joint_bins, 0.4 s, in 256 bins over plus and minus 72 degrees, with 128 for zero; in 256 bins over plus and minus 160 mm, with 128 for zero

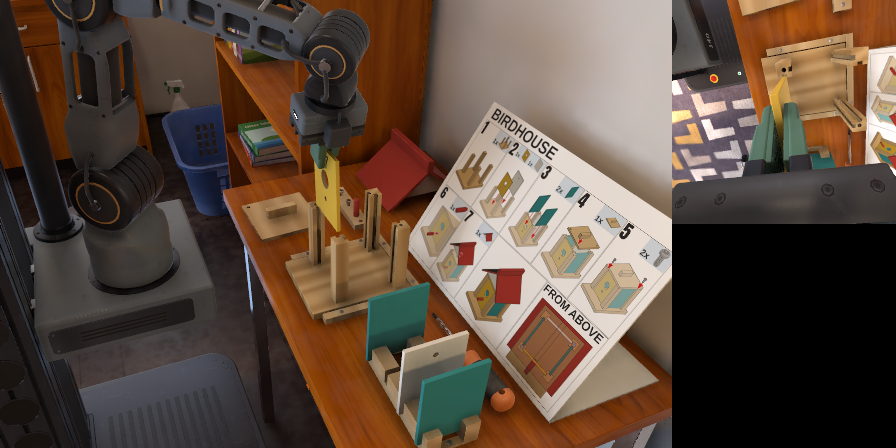R joints 38 -1 105 15 86 50, 373 -169 247, 1 30 -96, 100 -2 1, 5. Torso joints 356. Base. Camera 82 -906 678, 32 75 -58, 92 -39 0

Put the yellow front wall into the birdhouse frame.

127 129 129 127 127 129 0 128 128 128 128
